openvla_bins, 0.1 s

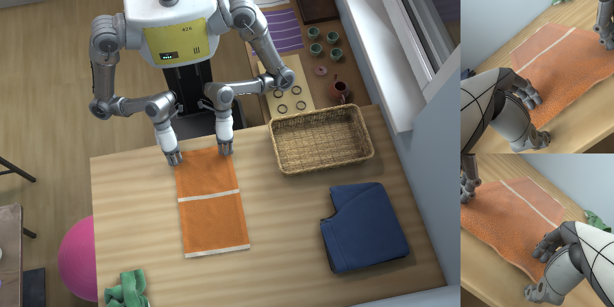R -219 1 1648, 7 43 90, 27 86 -43, 48, tips 13 19 134, 25 83 135, 6 83 135, -11 84 131. L -32 -35 1656, 3 44 90, -11 -89 44, 47, tips 13 -19 134, 25 -82 135, 6 -83 135, -11 -84 131. Base. Camera 1534, -4 -38 -92

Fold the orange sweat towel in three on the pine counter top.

128 129 129 128 128 128 117 128 128 128 128 128 128 128 128 128 128 128 128 128 128 128 128 128 128 117 128 128 128 128 128 128 128 128 128 128 128 128 128 128 128
